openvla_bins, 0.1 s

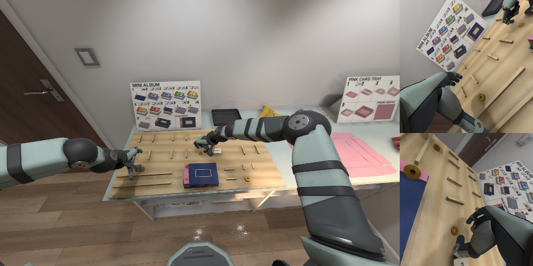R 8 95 726, -1 71 71, -81 -42 41, 19, tips 14 18 90, 14 61 91, 6 37 62, -9 34 55. L -270 135 569, -1 71 70, 7 70 -71, 81, tips 13 25 94, 18 -104 95, 4 -105 96, -11 -105 93. Base. Camera 616, 0 -71 -71

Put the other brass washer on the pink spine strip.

128 133 132 128 128 128 61 128 128 128 128 128 128 128 128 128 128 128 128 128 128 128 128 128 128 255 128 128 128 128 128 128 128 128 128 128 128 128 128 128 128
